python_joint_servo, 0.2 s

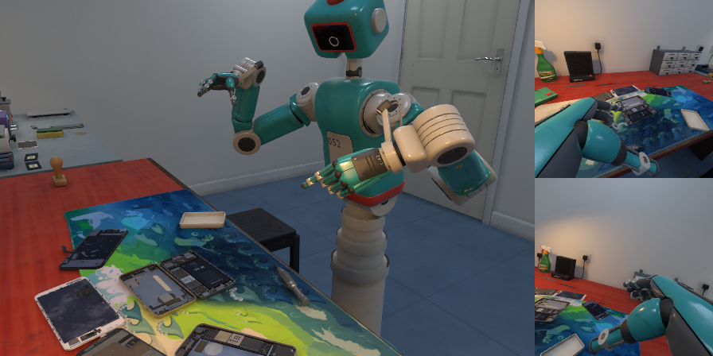R joints 54 38 5 140 56 -91 66, 355 -127 997, 45 66 -60, 88 -21 43, 63, tips 10 -8 81, 14 69 82, 3 70 83, -8 70 80, -19 69 68. L joints 47 64 3 76 105 -84 21, 388 302 924, 4 -82 -57, -100 -6 2, 47, tips 10 8 81, 10 -69 82, 4 -29 49, -7 -26 44, -14 -26 39. Torso joints 207. Camera 745 728 1108, -49 -81 -31, -85 52 -1
right.servo_j([0.942, 0.660, 0.088, 2.446, 0.983, -1.589, 1.155])
right.gripper.move(0.063)
right.move_thumb(0.010, -0.008, 0.081)
right.move_index(0.014, 0.069, 0.082)
right.move_middle(0.003, 0.070, 0.083)
right.move_ring(-0.008, 0.070, 0.080)
right.move_little(-0.019, 0.069, 0.068)
left.servo_j([0.828, 1.120, 0.055, 1.330, 1.834, -1.464, 0.364])
left.gripper.move(0.047)
left.move_thumb(0.010, 0.008, 0.081)
left.move_index(0.010, -0.069, 0.082)
left.move_middle(0.004, -0.029, 0.049)
left.move_ring(-0.007, -0.026, 0.044)
left.move_little(-0.014, -0.026, 0.039)
torso.move(0.207)

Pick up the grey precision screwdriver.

left.servo_j([0.958, 1.081, -0.210, 1.197, 1.868, -1.403, 0.173])
left.move_middle(0.005, -0.029, 0.049)
left.move_ring(-0.007, -0.027, 0.044)
